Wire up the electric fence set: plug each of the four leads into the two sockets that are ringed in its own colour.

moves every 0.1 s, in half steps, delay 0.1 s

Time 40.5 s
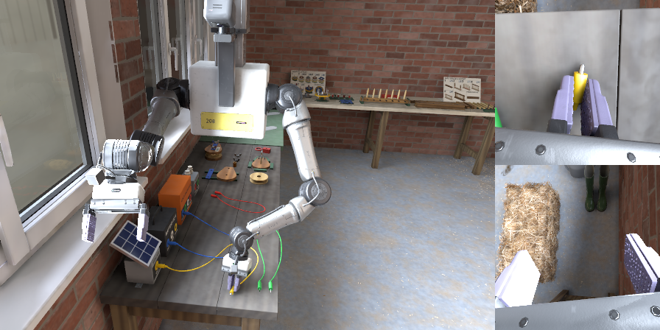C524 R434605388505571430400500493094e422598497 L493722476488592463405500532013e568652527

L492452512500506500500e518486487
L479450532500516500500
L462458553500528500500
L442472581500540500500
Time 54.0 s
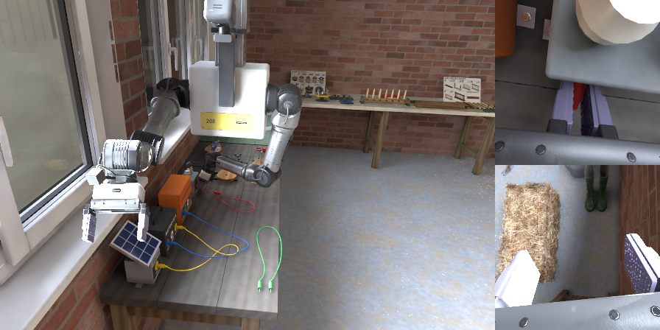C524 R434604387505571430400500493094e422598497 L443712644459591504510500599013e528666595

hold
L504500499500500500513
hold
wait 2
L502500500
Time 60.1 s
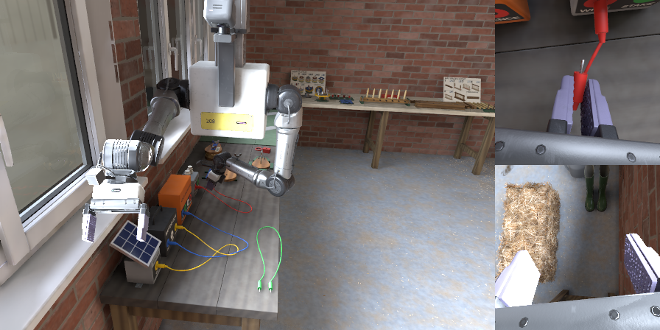C524 R434604388505571430400500493094e422598497 L458708633464592515537500593013e542669580

L463518437500472502500
L459518436498470502500
L461516446498476500500e481498493
L462510464500482500500e475498494
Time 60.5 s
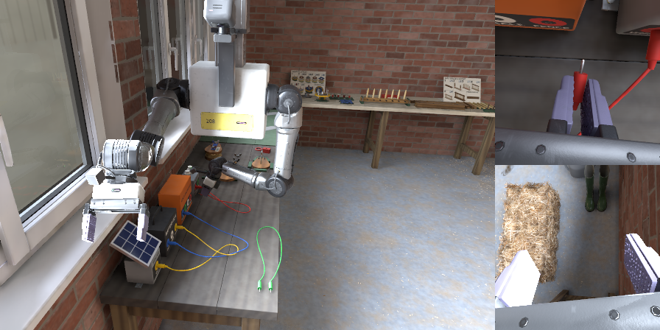C524 R434604387505571430400500493094e422598497 L451711621461592507519500598013e541669579

L466506481500490500500
L469500495
L472498503
L472496503500500502500
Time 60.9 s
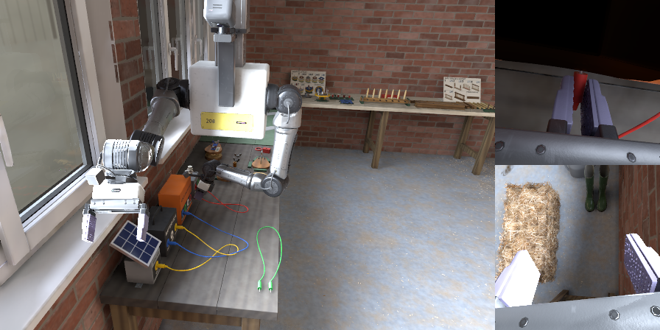C524 R434604387505571430400500493094e422598497 L444712616461592504510500599013e535669578

L474496502
L472494503
L472494503501500504500
L474494502
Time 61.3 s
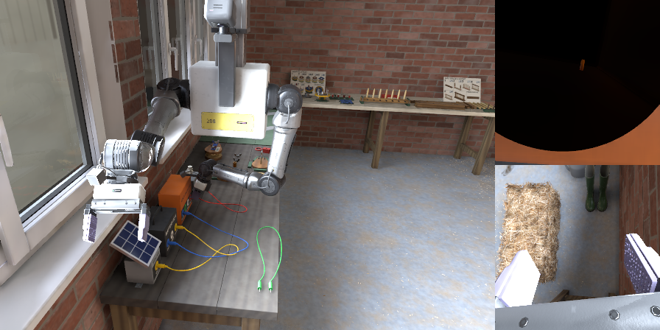C524 R435605387505571430400500493094e422598497 L440712617461592504510500599013e531668580

hold
hold
hold
L486496500
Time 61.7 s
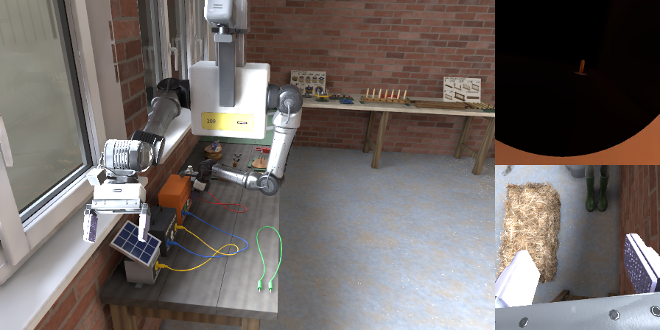C524 R435605387505571430400500493094e422598497 L440712617462592504510500599013e530668580

L494498501
L500498500501500504500
L502500500
L504500499
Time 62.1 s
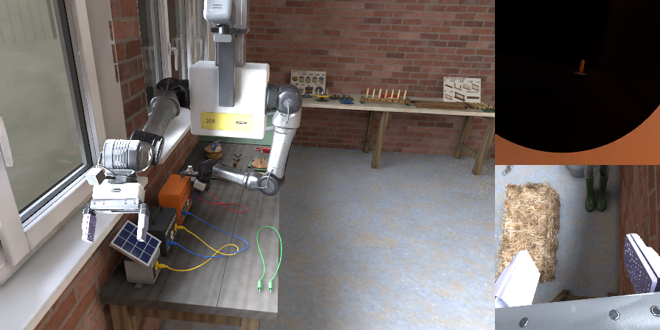C524 R434604387505571430400500493094e422598497 L440712617460592504510500599013e532669580

hold
hold
L504500499500500498513
hold
hold
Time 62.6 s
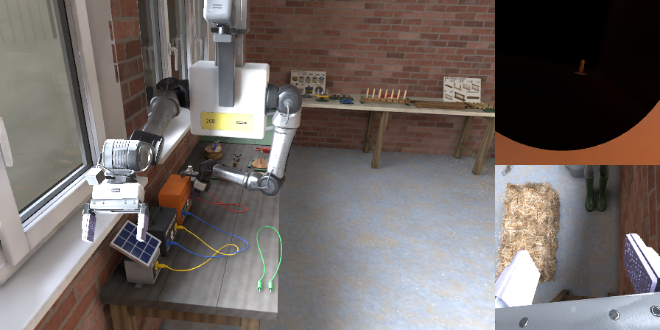C524 R434604388505571430400500493094e422598497 L440712617460592504510500599013e532669580

hold
hold
hold
L502496500
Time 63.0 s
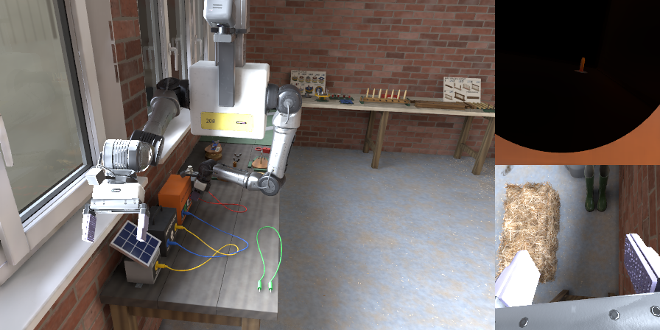C524 R434604387505571430400500493094e422598497 L440712617461592504510500599026e532669580

L508490499
L519482495
L532474485500496500500
L543472466500488500500e543504481
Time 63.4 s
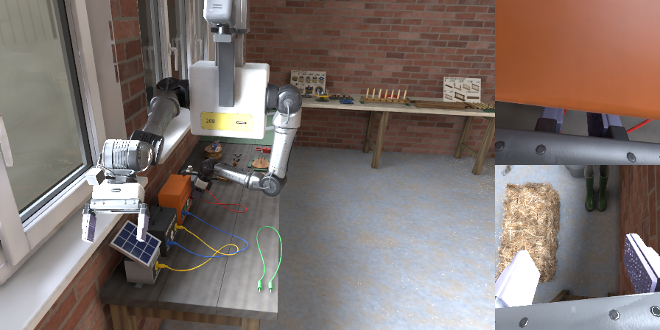C524 R434604388505571430400500493094e422598497 L443710616461592504510500600026e534669579

L551476443500480498500e554502473
L558484419499472496500e564500471
L562494398499464494500e572496470
L563500388499460494500e572494468
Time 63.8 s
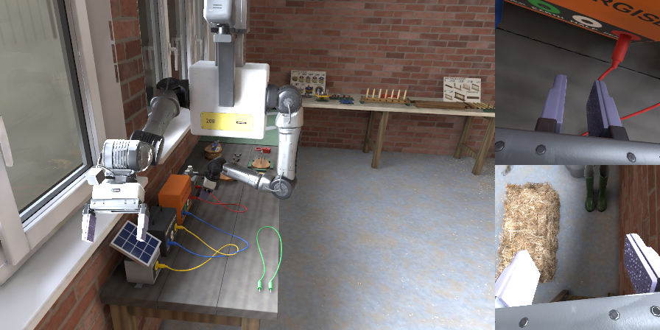C524 R434604387505571430400500493094e422598497 L454705603462592498494500600026e545669575

L562502384501458494500
L562504382501458496500
L564504384501458496500
L566504384501458494500e560482470
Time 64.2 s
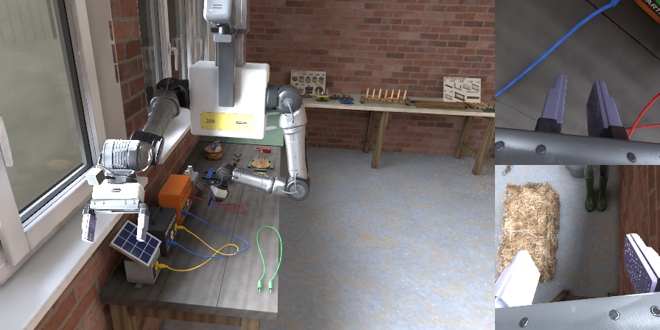C524 R434604388505571430400500493094e422598497 L467706579467594488465500594026e560667568

L564502386501458494500e554482469
L562502384501458496500e552480469
L562502386501458496500
L564504384503458495500
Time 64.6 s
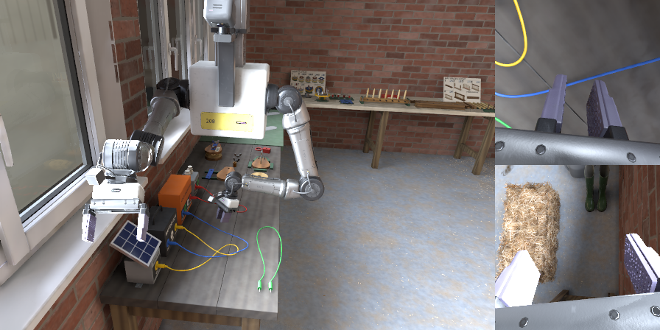C524 R434604387505571430400500493094e422598497 L480706555475595481439500579026e572664562

L564504386503458495500
L564502384503458495500
L564502386504458497500e531478466
L564502386504458497500
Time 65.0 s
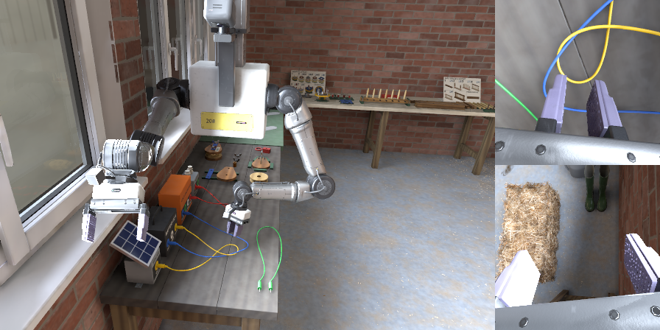C524 R434604388505571430400500493094e422598497 L493706532485596478418500557026e580659557

L564502386504458497500
L563502388506458497500
L562502386506458497500
L561502393504462497500
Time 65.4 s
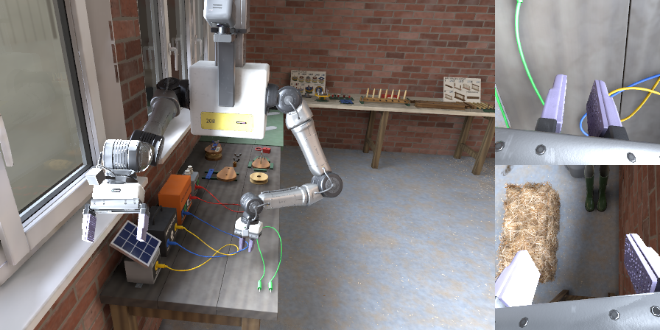C524 R434605388505571430400500493094e422598497 L506707508493597478405500530026e584655551

L555502404502466500500
L542502426502472500500e504488473
L528500451502480500500
L516500473502490500500
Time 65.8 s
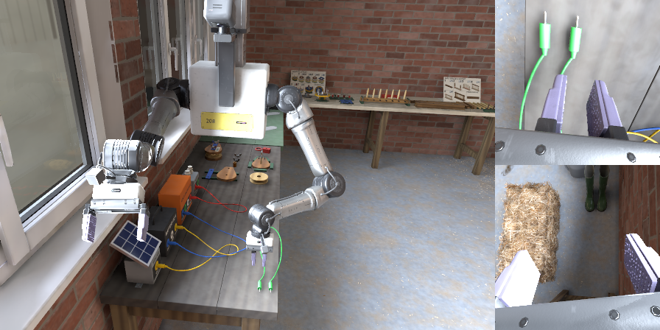C524 R434604387505571430400500493094e422598497 L517707490499598479400500508026e585653545

L506500489
hold
hold
hold
hold
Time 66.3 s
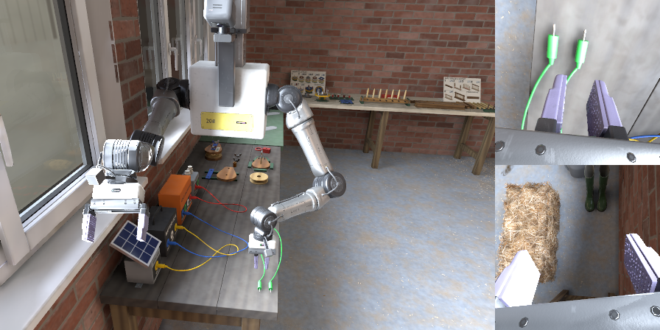C524 R434604387505571430400500493094e422598497 L518707488499598480400500505026e585652543

hold
L498500502
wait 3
L499508496496500501500
L501518492490500500500
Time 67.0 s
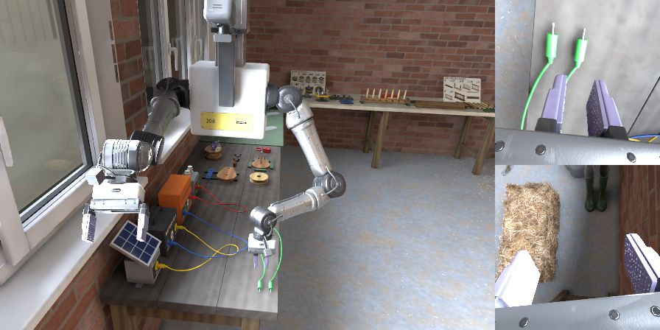C524 R434604387505571430400500493094e422598497 L518707488499598480400500505026e585652543

L499534484484498501500
L496544478480498501500
L496552478478500502500
L497550482480500501500
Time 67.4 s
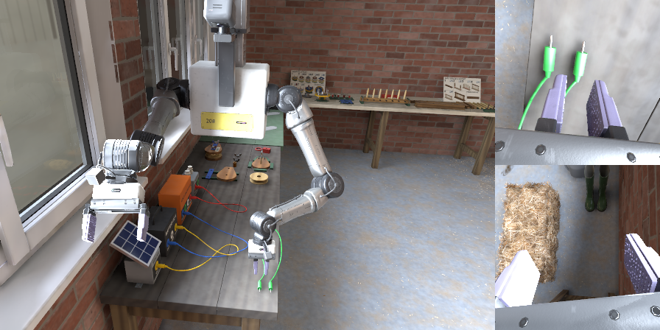C524 R434604387505571430400500493094e422598497 L517713485499595470400500504026e583654545

L500542488488500500500
L499528492494500501500
L499518496
L502510500
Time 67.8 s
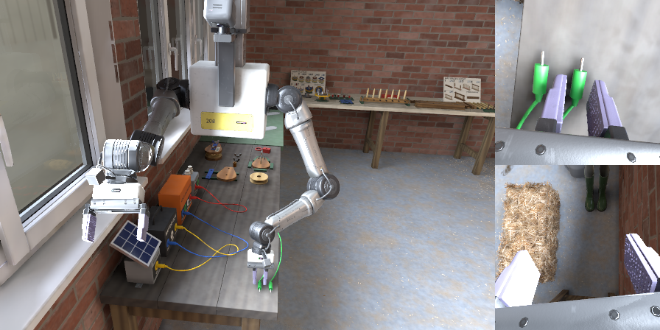C524 R434604388505571430400500493094e422598497 L517722482498592461400500505026e580656547

hold
L500502500
L500502500500500500474
hold
hold
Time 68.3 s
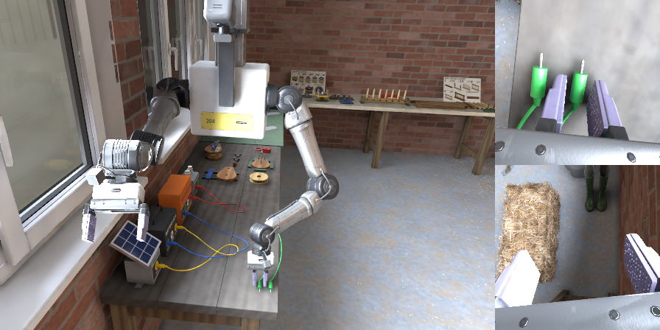C524 R434604387505571430400500493094e422598497 L517723482498592461400500505026e580657548

hold
hold
hold
hold
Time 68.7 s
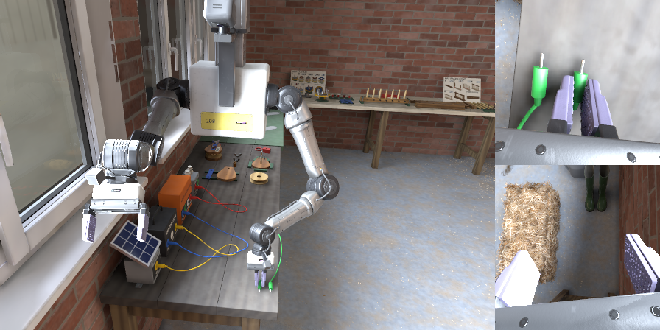C524 R434604387505571430400500493094e422598497 L517723482498592461400500505013e580657548

hold
L500494500
L498484500
L497466505
L494454511500504500500
L481452530500514500500e520490499
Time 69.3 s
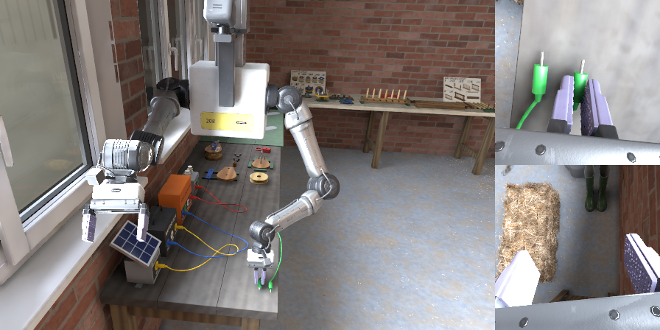C524 R434604387505571430400500493094e422598497 L517720482498592461400500505013e581656548

L464460553500522500500e517494503
L446474578500532500500
L433486596500540500500
L427492607500546500500
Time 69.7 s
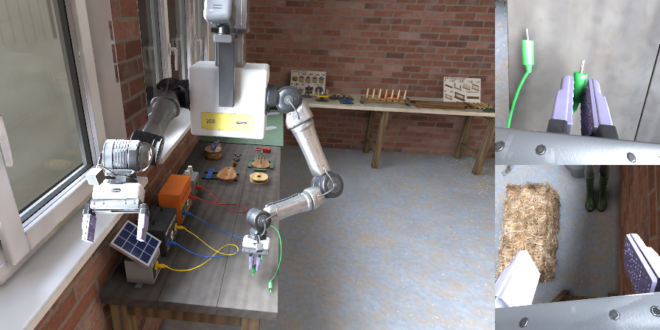C524 R434604387505571430400500493094e422598497 L510711492492592461402500519013e584655549

L425494610500548500500
L425496612500548500500
L425496612500546500500e478514512
L425496612502546500500
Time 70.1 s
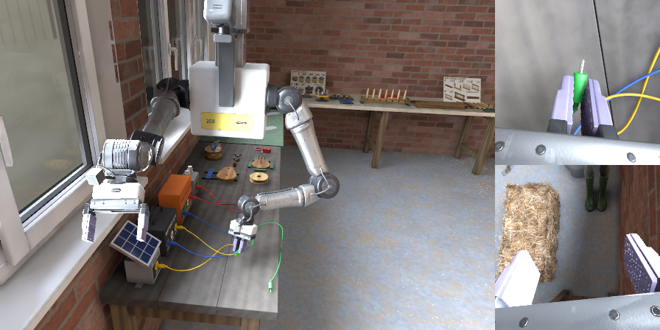C524 R434604387505571430400500493094e422598497 L495710514481592465414501550013e582658554

L427496609502546500500
L425496612500548502500
L426496614500548502500
L426494614500548500500e447518509
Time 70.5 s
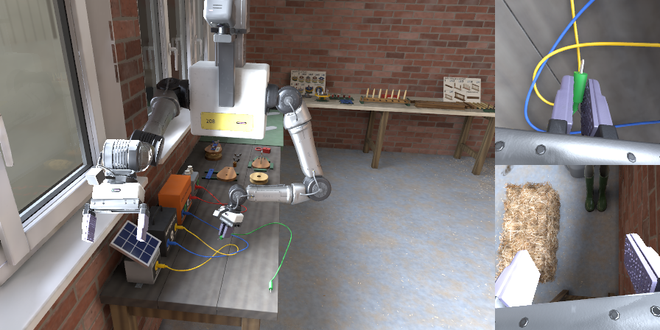C524 R434604387505571430400500493094e422598497 L480709537470592474435500576013e575662557

L427494611500546500500e440518506
L427494611500546500500
L429496611502546500500
L434496602502542500500
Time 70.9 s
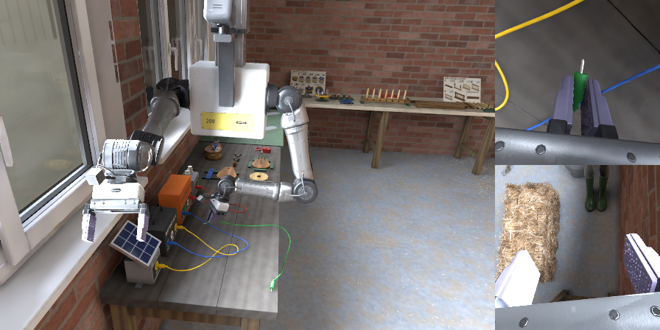C524 R434604387505571430400500493094e422598497 L465708561463592485463501593013e563665559

L445496586500536500500
L462498563500526500500
L476498540502518500500
L489500518
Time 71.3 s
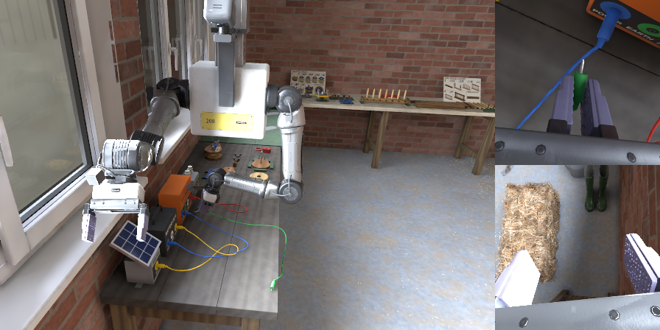C524 R434604388505571430400500493094e422598497 L453707579461592495488501599013e551668562

hold
hold
hold
hold
